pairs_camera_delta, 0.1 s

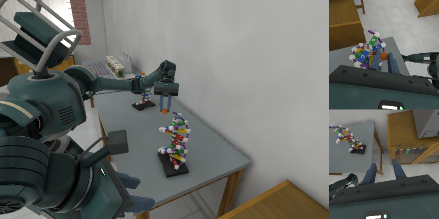R -47 159 333, 55 44 71, 59 40 -70, 44. L 0 -3 776, -8 95 -32, -100 -7 3, 21. Base. Camera 1429, 4 -89 -46

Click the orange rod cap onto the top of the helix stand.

R: position x=+0 y=+0 z=+0 | L: position x=+14 y=-14 z=-16 rotation rx=-0.1 ry=-0.1 rz=-0.3 grip=-10 | base forward=+0 left=+0 turn_left=+0.0
